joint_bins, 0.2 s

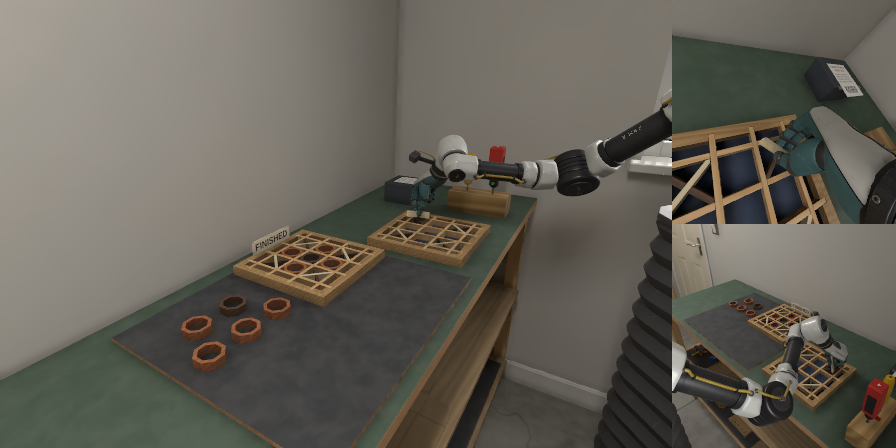R joints 16 45 80 14 -80 79, 452 -610 54, 16 11 -98, 14 -99 -8, 2, tips 15 40 124, 21 57 125, 4 57 126, -10 40 66, -21 39 59. Torso joints 396. Base. Camera 813 513 469, -9 -93 -36, -99 10 -2

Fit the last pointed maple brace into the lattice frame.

126 125 128 122 130 131 0 128 128 128 128 128 128 128 128 128 128 128 128 128 128 128 128 128 128 128
